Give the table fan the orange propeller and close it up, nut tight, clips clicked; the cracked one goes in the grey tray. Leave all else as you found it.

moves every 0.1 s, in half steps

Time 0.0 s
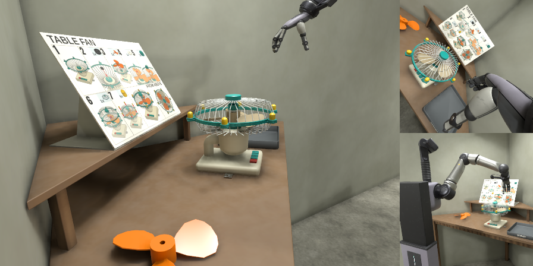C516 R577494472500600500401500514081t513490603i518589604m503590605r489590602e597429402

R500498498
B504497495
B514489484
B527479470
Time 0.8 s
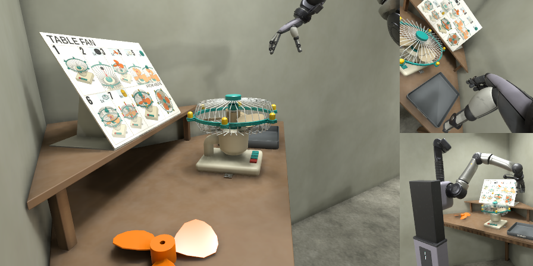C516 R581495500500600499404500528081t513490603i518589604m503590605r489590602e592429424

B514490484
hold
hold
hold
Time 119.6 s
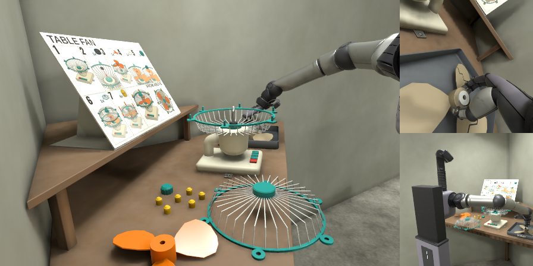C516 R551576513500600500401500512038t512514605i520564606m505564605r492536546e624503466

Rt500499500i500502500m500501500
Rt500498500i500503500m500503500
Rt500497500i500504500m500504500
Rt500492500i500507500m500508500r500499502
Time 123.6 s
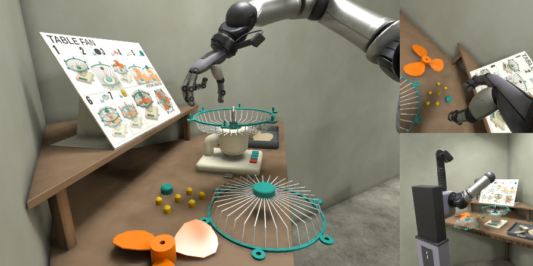C516 R501524392501600500404501471058t513504605i520574606m505575605r492534556e584466444

R446530369498488502500e410498415
R446534371500488500500e411508410
R448540370500490500500e415516408
R448546372500490502500e419526405
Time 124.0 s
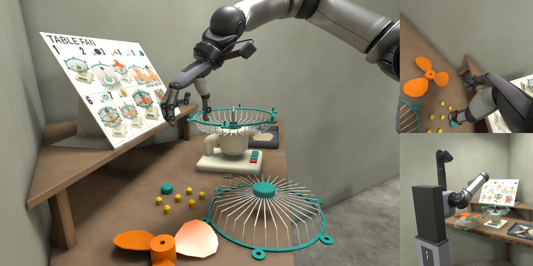C516 R492530371501600500406501465058t513504605i520574606m505575605r492534556e569466429

R449554376500490502500
R449562380500488502500
R453574388500488502500
R458586397498488502500
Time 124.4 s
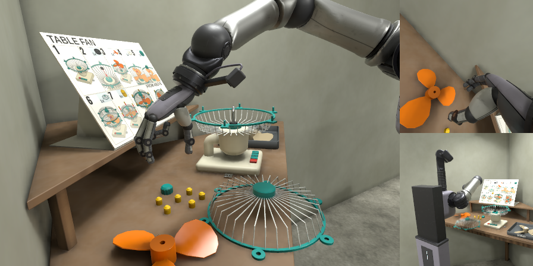C516 R483541350501600500409501458058t513504605i520574606m505575605r492534556e557473412

R465602418498490502500e454580426
R477616445500490502500e463584445
R488616472500492502500
R494600489500492502500
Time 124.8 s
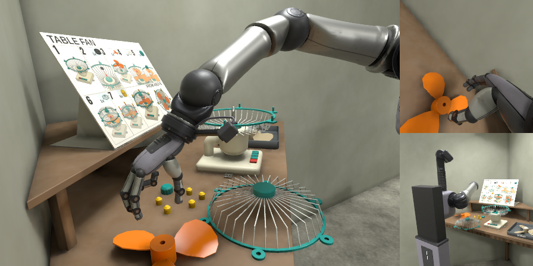C516 R479560341501600500412501453058t513504605i520574606m505575605r492534556e550487401

R497578496
R500558500500496502500
R502538500
R502520502
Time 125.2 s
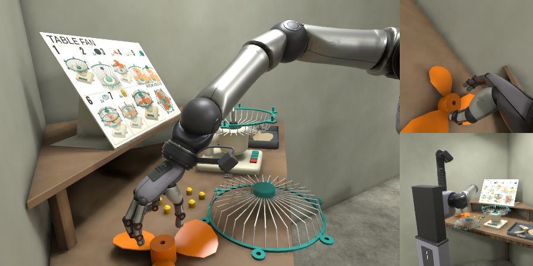C516 R479570341500600500413500451058t513504605i520574606m505575605r492534556e548494399

hold
hold
hold
hold
hold
hold
R502498500
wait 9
R504516501
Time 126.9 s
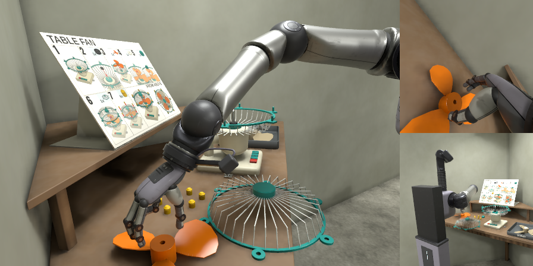C516 R479570341500600500413500451058t513504605i520574606m505575605r492534556e548494399

R505530503
R505540503
R503534504
R502522502
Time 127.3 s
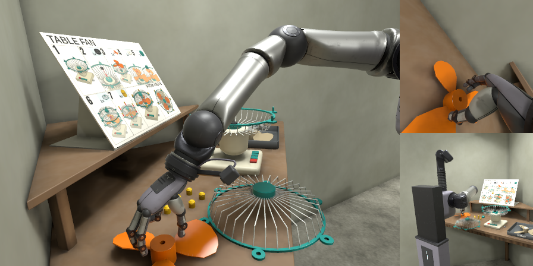C516 R480576342500600500413500451058t513504605i520574606m505575605r492534556e548496398

hold
hold
hold
Rt500503500i500498500m500496500
Rt500511500i500490500m500488500
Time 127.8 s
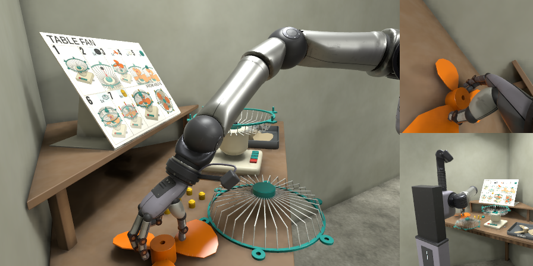C516 R480577342500600500413500451057t513505605i520574606m505574606r492534556e548497398

Rt500511500i500490500
Rt500509500i500491500m500495500
Rt500498500i500498500
Rt500505499i499497499m500496499r500500499
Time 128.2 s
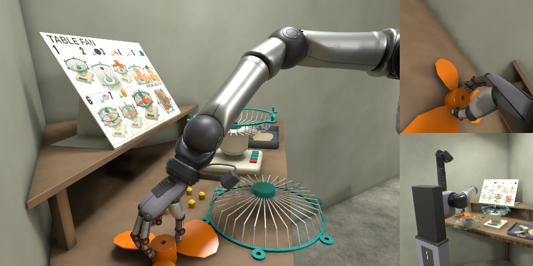C516 R480577342500600500413500451040t513512605i520565606m505565606r492534556e548497398

Rt501513498i499494499m500492498r500500497
Rt501515498
Rt501513498
Rt500515498i499493499m500491498r500500498
Rr500500498
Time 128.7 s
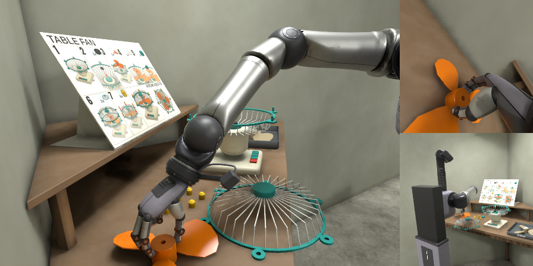C516 R480577342500600500413500451037t513514605i520563605m505564605r492534552e548497398

Rr500500498
hold
Rt501514497r500500498
Rt501513498i500494499m500492498
Rt501512498r500500498
Rt501513498r500501498
R500486498t501514498
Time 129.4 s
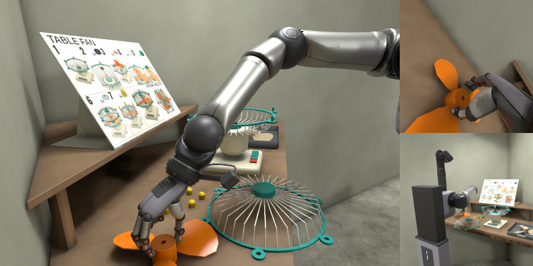C516 R480577342500600500413500451037t513513605i520563605m505564605r492535548e548497398

R500464498e502486510
R502432502500502500500r500501499e507462519
R505404509500508500500e512440524
R512384523500512500500e521418533
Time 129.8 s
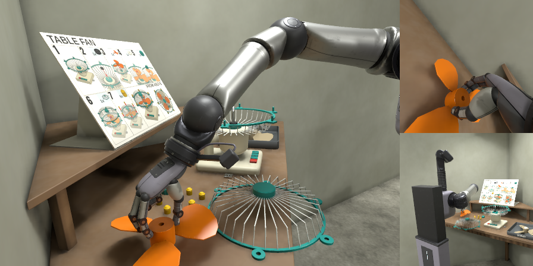C516 R480566343500600500412500453037t513513605i520563605m505564605r492536547e549492400

R520378539500514500500t501515497i499493499m500491498e529412544
R529384558500514500500t501517496i499492498m500490497
R535392573500514498500t501519496i499491498m500489497
R539402585500514498500
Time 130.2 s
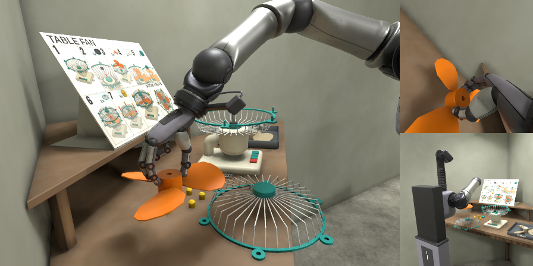C516 R484547352500600500408500461037t513514604i520563605m506563605r492536547e555477409

R542410593500516498500t501520496m499489497
R545418598500516500500e565442581
R548426602500516500500e571452584
R549432606500514500500e573464584
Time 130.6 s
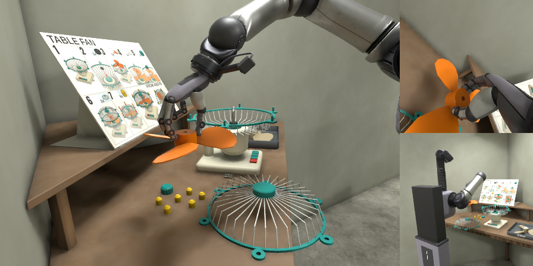C516 R491533369499600499405499470037t513514604i520563605m505563605r492536547e565466422

R551438610502514498500e579472581
R551442612502514498500e583480580
R552448614502516498500e587488578
R552452615500516498500e588498576
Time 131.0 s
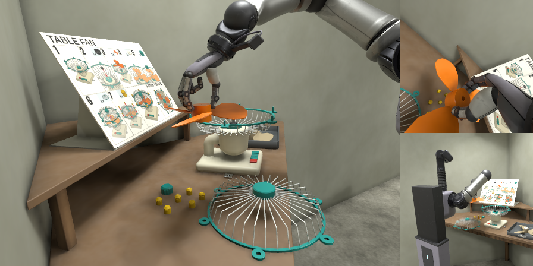C516 R500524388500600500402500478037t513514604i520563605m505563605r492536547e579462436

R552456617500516500500e590506571
R552460617500514498500e591514567
R555466619502514498500e591522563
R555470619502514498500e590530559
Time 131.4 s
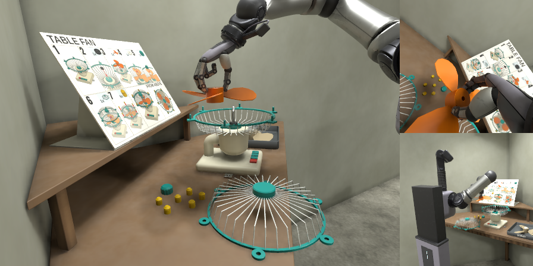C516 R509517408500600500401500486037t513514604i520563605m505563605r492536547e595463448

R555474619502516500500e587538553
R553480621500516500500
R555488621500516500500
R553502619502514498500
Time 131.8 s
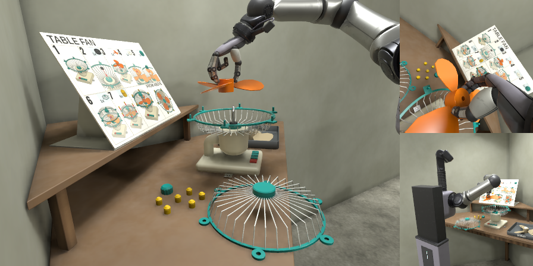C516 R518514429499600499400499495037t513514604i520563605m505563605r492536547e610471457

R549518612502514498500
R540534591502512498500
R527548559502512500500
R515550530
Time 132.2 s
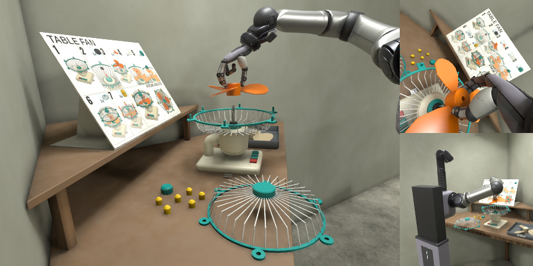C516 R524520444500600500400500502037t513514604i520563605m505563605r492536547e620480462

R505546509
R500534500
R500518498
hold
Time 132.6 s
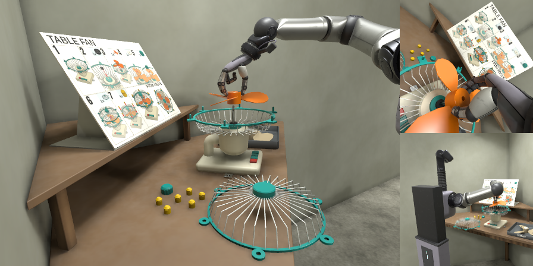C516 R525526445500600500400500503037t513514604i520563605m505563605r492536547e620483463

hold
hold
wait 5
R497500496e498506502
hold
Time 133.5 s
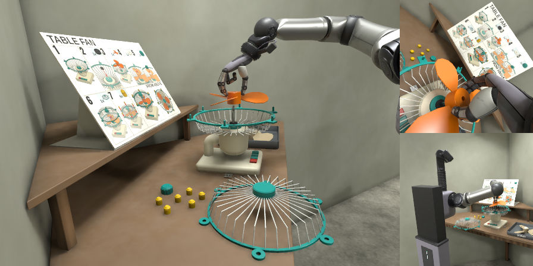C516 R524526445500600500400500503037t513514604i520563605m505563605r492536547e620483463

hold
hold
hold
R499504496
R499510496
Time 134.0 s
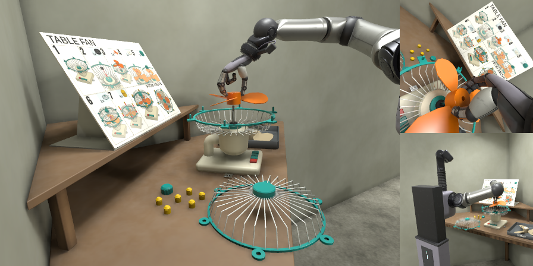C516 R524526445500600500400500503037t513514604i520563605m505563605r492536547e620484463

R499514496
R499512496
R499508496
hold
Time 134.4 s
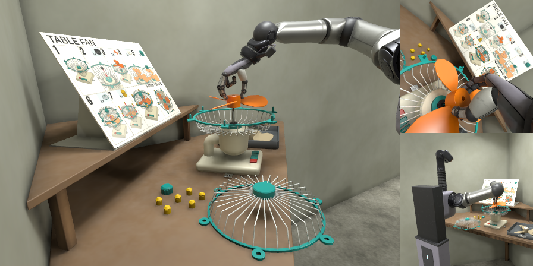C516 R524528444500600500400500503037t512514604i520563605m505563605r492536547e620484463

hold
hold
R500518498
R500538498
R502552498
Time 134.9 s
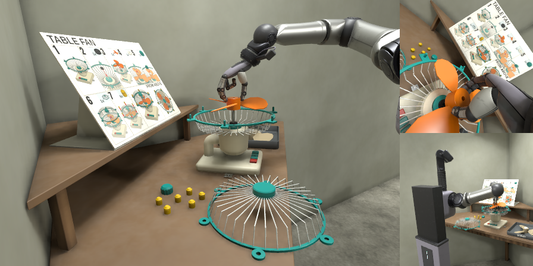C516 R524530444500600500400500503037t512514604i520563605m505563605r492536547e620485463

R500550498
R502544498
R502536498
R502522498
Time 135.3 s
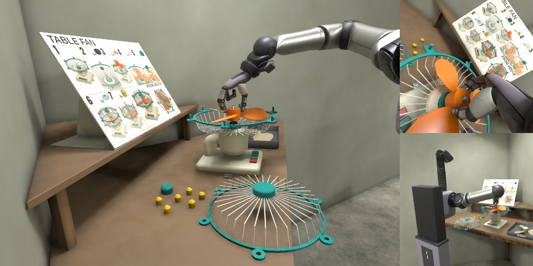C516 R524539444500600500400500503037t512514604i520563605m505563605r492536547e619486464

Rt503519496i498492499
hold
hold
Rt501515498i499493499m500492498
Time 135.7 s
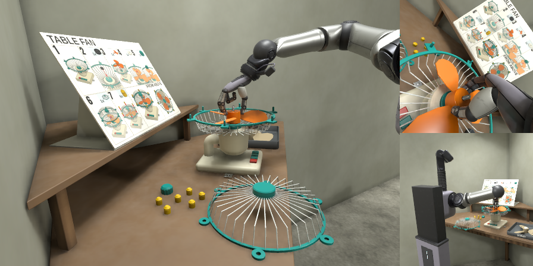C516 R524541444500600500400500503037t514514604i519563605m505563605r492536547e619487464

Rt500505500i500497500m500497500
Rt499499500i500501500m500501500
Rt500498500i500502500m500502500
R500500498t500497500i500503500m500503500
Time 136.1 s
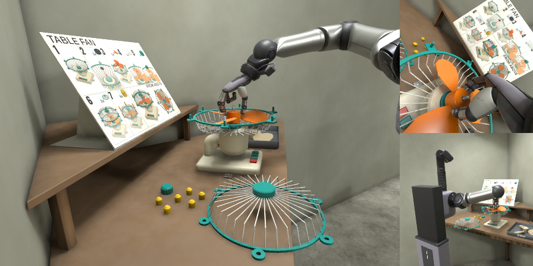C516 R524541444500600500400500503041t513512605i520565606m504566606r492536547e619487464

Rt500496500i500504500m500504500
Rt500492500i500509500m500509500r500499504
hold
Rr500500505
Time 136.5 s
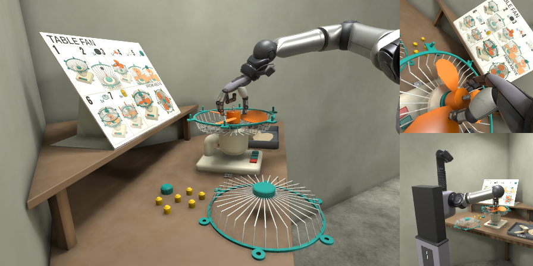C516 R524541444500600500400500503055t513505605i520573606m504573606r492535550e619487464

Rm501501500r500499505
hold
Rr500499503
R500496498
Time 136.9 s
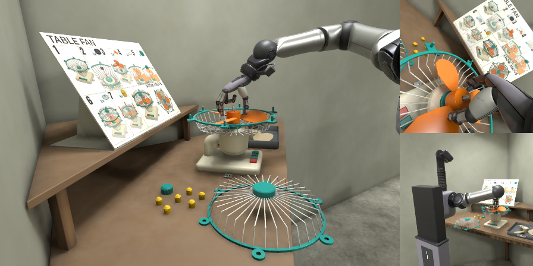C516 R524541444500600500400500503058t513504605i520575606m505574606r492534555e619487464

R500484498
R500470498
R499454496
R501448496
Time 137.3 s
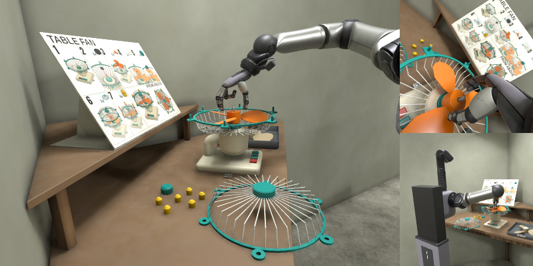C516 R524536444500600500400500503059t513503605i520575606m505574606r492534555e619486463

R499458496
hold
R500492498
hold
hold
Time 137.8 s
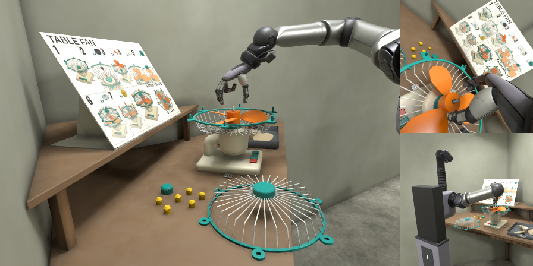C516 R524532444500600500400500503059t513503605i520575606m505574606r492534555e620484463

Ri500501500m500500499
Rt500497500i499504500m499489496
Rt499492500i496509500m499473485
Rt499488499i494512499m499468470
Rt500489498i495509498m500475466
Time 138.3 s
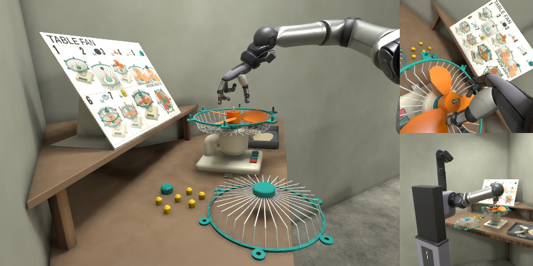C516 R524532444500600500400500503058t512496605i516584605m504548590r492534555e620484463

Ri498505499m501489476
Ri498502499m501497490
Rt500499500m501499494
hold
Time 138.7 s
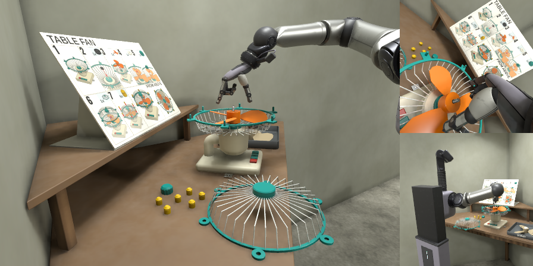C516 R524532444500600500400500503060t513489603i513587605m505537566r492534555e620484463

Ri500502499
hold
R506494511t500508501i500491500
R513488534500502500500t500512501i500488500
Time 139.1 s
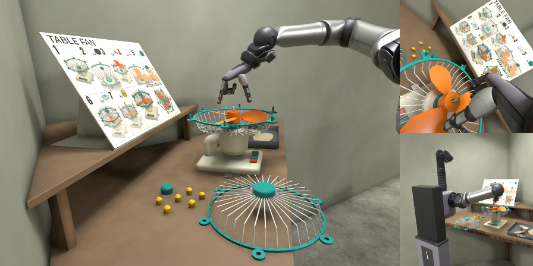C516 R525532445500600500400500503052t513494604i513580606m506536563r492534555e620485463

R526484567t500513501i500489500
R537484596t500512500i500489500e544570511
R544490615500504500500t500512500i500488500
R550498626500504500500t500512500i500488500
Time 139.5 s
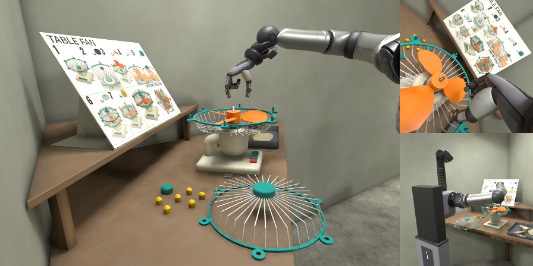C516 R530529461500600500400500505029t513509605i513565605m506536563r492534555e627494465

R550506626500504500500t500511500i500488500
R550510626500504502500t500509500i500489500
R549518624t500509500i500494500
R549526624502504500500t500507500i500497500
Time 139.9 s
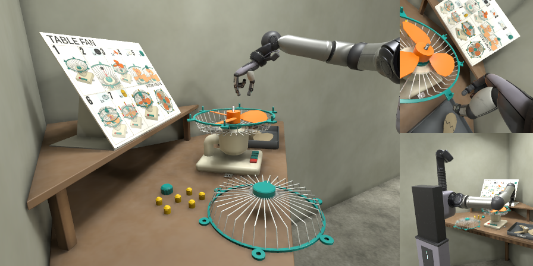C516 R538531480499600499400499507014t513519605i513554606m506536563r492534555e632504465

R547536622502504500500t500504499i501493498m500500499
R544546619502504500500t500502500i500498500
R543560613502504500500t500503499i500496499
R540572605502504502500t501510497i502491497m500500498r500500498
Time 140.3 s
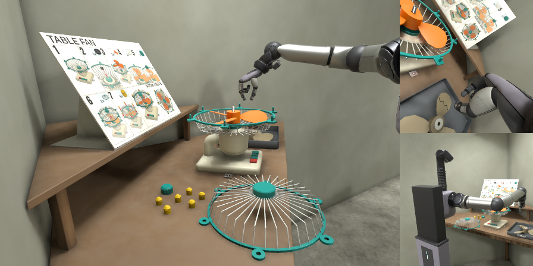C516 R546540503499600499400499509006t513525604i513550605m506536562r492534555e633505464

R536588590t500501500i500499500m499500500r499500500
R530602574500504502500t501506499i501495499m500500499r500500499
R523604555502504500500t499497502i498507502m500500501r500500501
R514592536502504500500i499506501
